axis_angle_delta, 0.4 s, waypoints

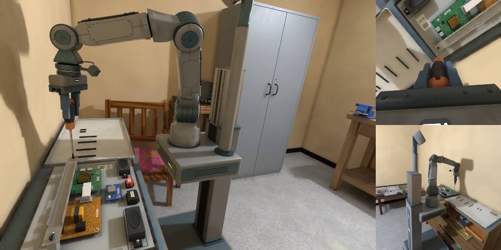R 520 138 224, 3 -1 -100, 52 86 1, 31. Base. Camera 434 863 417, -39 -87 -30, -92 38 9

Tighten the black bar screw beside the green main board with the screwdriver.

position: 0.4 0.5 -0.6; rotation: 0.00 0.01 -1.00 53.2; gripper: 2.2
base: 0.0 0.0 0.0
